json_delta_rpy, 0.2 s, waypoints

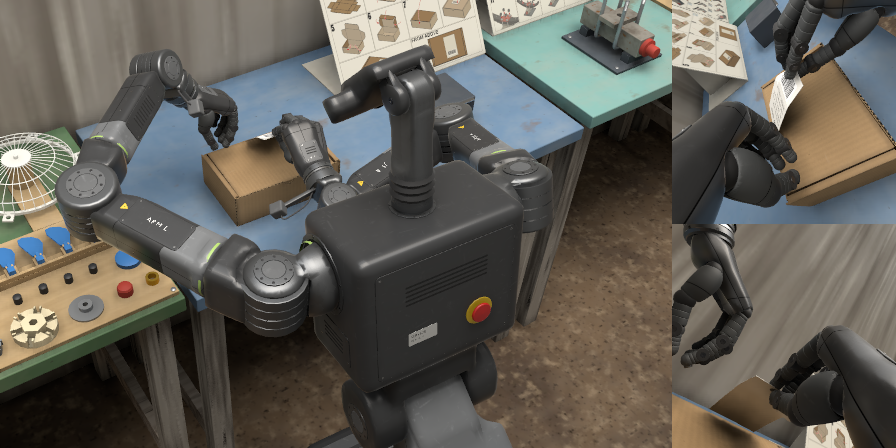R 513 -11 150, 90 -5 -42, 42 -2 91, 0, tips 15 40 124, 21 51 126, 4 52 125, -13 48 121, -28 49 109. L 566 93 131, 0 0 -100, -12 99 0, 6, tips 15 -36 124, 21 -57 125, 4 -58 126, -12 -58 122, -27 -60 109. Base. Camera -693 582 1211, 62 -37 -69, -49 -87 3

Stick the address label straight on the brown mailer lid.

{"right": {"position": {"x": -2.6, "y": 0.0, "z": -13.0}, "rotation": {"roll": 0.1, "pitch": -0.1, "yaw": 2.3}, "thumb": {"thumb_x": 0.9, "thumb_y": 7.8, "thumb_z": -2.5}, "index": {"index_x": -1.1, "index_y": -5.0, "index_z": -1.9}, "middle": {"middle_x": 0.1, "middle_y": -1.9, "middle_z": -0.9}, "ring": {"ring_x": 0.5, "ring_y": -0.9, "ring_z": 0.4}, "little": {"little_x": -0.1, "little_y": 0.0, "little_z": 0.0}}, "left": {"position": {"x": -0.1, "y": -0.8, "z": 0.4}, "rotation": {"roll": -0.1, "pitch": -0.1, "yaw": 0.1}, "grip": 0.07, "thumb": {"thumb_x": 0.3, "thumb_y": 0.3, "thumb_z": 0.8}, "index": {"index_x": 0.0, "index_y": -0.2, "index_z": 0.1}, "middle": {"middle_x": 0.0, "middle_y": -0.2, "middle_z": 0.1}, "ring": {"ring_x": 0.0, "ring_y": 0.1, "ring_z": 0.0}, "little": {"little_x": -0.1, "little_y": 0.1, "little_z": 0.0}}, "base": {"forward": 0.1, "left": -0.6, "turn_left": 0.0}}
